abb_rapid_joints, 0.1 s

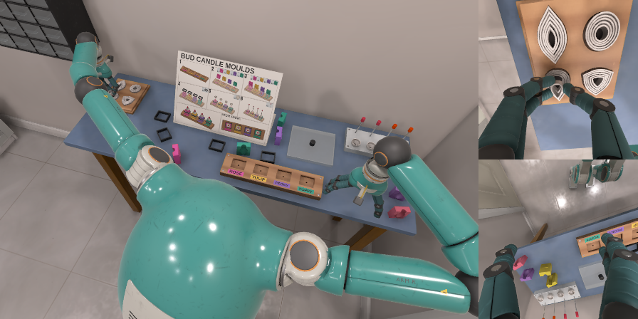R joints 130 104 -68 133 124 -100 -27, 333 -279 211, 0 0 -100, 0 100 0, 126, tips 0 -75 146, 12 74 147, -12 74 147. L joints 78 102 -77 35 -58 84 -129, 361 778 55, 1 -2 -100, 16 -99 2, 11, tips 0 15 145, 12 -13 147, -12 -15 147. Torso joints 366. Base. Camera -142 -178 929, 48 28 -83, 53 -84 3
T_ROB_R: MoveAbsJ [130.5,103.5,-68.4,133.3,123.7,-100.5,-26.9], vmax, fine, tool0;
T_ROB_R: g_MoveTo 126.1;
T_ROB_R: Set_thumb [0.0,-74.9,145.6];
T_ROB_R: Set_index [11.5,73.6,146.7];
T_ROB_R: Set_middle [-11.5,73.6,146.7];
T_ROB_L: MoveAbsJ [77.8,102.5,-77.4,35.4,-57.9,84.0,-128.6], vmax, fine, tool0;
T_ROB_L: g_MoveTo 11.3;
T_ROB_L: Set_thumb [0.0,14.8,145.2];
T_ROB_L: Set_index [11.5,-12.8,146.5];
T_ROB_L: Set_middle [-11.5,-14.6,146.9];
Set_torso [366.0];
Set_base [0.0,0.0,0.0];

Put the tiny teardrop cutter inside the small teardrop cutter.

T_ROB_L: MoveAbsJ [77.2,102.0,-77.5,35.3,-57.6,83.2,-128.7], vmax, fine, tool0;
T_ROB_L: g_MoveTo 0.0;
T_ROB_L: Set_thumb [0.0,10.3,143.7];
T_ROB_L: Set_index [11.5,-10.8,146.5];
T_ROB_L: Set_middle [-11.5,-10.4,145.7];
Set_base [0.0,0.1,0.0];
